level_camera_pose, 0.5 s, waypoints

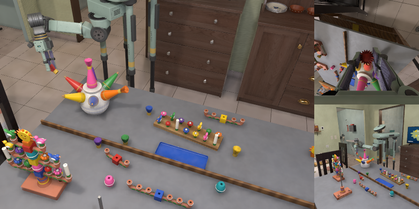R -550 859 1261, 17 94 -31, 15 28 95, 31. Base. Camera 1085, 2 66 75, 100 -3 0
R362715565517594469515528595031 B500500500

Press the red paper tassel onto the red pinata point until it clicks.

R369719565521594474520522596027
